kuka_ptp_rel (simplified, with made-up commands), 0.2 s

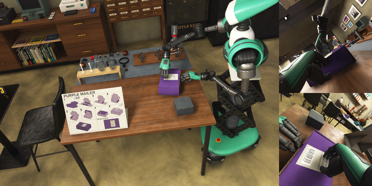R joints 67 28 -72 75 92 -61 -47, 529 -20 891, 0 0 -100, 11 99 0, 31, tips 15 24 124, 21 69 125, 3 71 125, -13 70 122, -28 72 110. L joints -6 15 -55 107 96 56 -92, 394 -17 847, 74 -1 -67, -67 -1 -74, 30, tips 15 -24 124, 22 -69 126, 4 -69 125, -12 -70 122, -28 -72 110. Torso joints 301. Base. Camera 373 1442 2069, 20 -71 -67, -98 -16 -12

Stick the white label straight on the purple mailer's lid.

R: PTP_REL {A1 -0.86, A2 1.96, A3 -0.25, A4 4.15, A5 -1.10, A6 0.70, A7 2.34}
R: GRIP(31.8)
L: PTP_REL {A1 0.04, A2 -0.02, A3 0.03, A4 -0.05, A5 0.06, A6 -0.04, A7 -0.01}
